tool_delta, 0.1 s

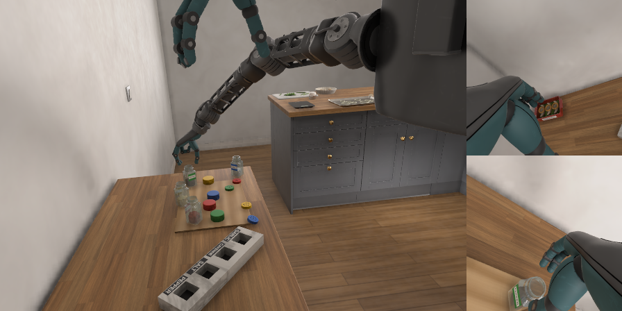R -219 470 1234, 0 100 0, -100 0 6, 54, tips 15 12 124, 24 82 125, 6 81 125, -10 40 66. L -11 18 448, 0 100 0, 90 0 44, 96, tips 15 12 123, 21 -106 124, 4 -106 125, -13 -107 122. Base. Camera 591, -2 35 94, 100 6 0

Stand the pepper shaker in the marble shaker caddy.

R498501501499499501501t500500500i500500500m501501501r500500500 L500500500 B500500500
